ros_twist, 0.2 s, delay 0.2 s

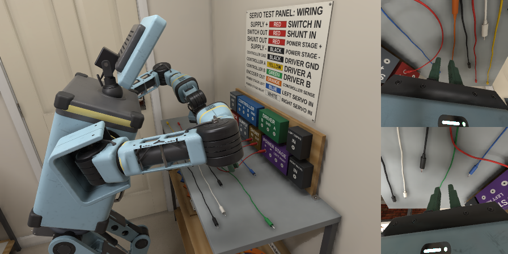R 497 -158 79, 29 -29 -91, 83 56 9, 20. L 495 190 82, 24 34 -91, -83 56 -1, 20. Base. Camera 185 -853 594, 20 89 -41, 96 -26 -7

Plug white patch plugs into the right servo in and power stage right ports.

right_twist: {linear: {x: -0.145, y: -0.172, z: -0.025}, angular: {x: -0.10, y: 0.08, z: -0.91}}
right_gripper: {position: 0.020}
left_twist: {linear: {x: -0.146, y: -0.041, z: -0.025}, angular: {x: 0.00, y: 0.00, z: 0.90}}
left_gripper: {position: 0.020}
cmd_vel: {linear: {x: 0.000, y: 0.000}, angular: {z: 0.00}}
